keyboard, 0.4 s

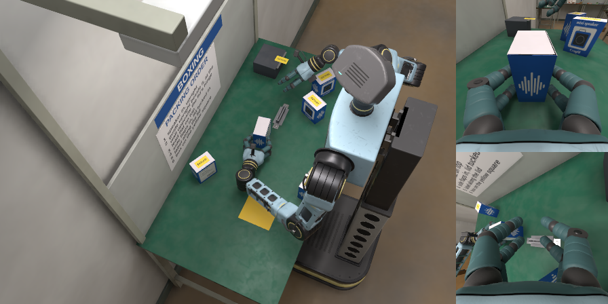R 115 1549 1140, -79 59 -18, 28 61 74, 26, tips 19 -21 131, 19 21 132, -19 21 131, -19 -21 131. L 3 1636 928, 29 26 92, 96 0 -30, 48, tips 19 32 131, 19 -32 131, -19 -32 131, -19 32 131. Base. Camera 1690, -7 88 47, 100 8 0

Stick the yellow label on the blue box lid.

R> d42 f14 w88 k22 e7 j2 x1 L> x15
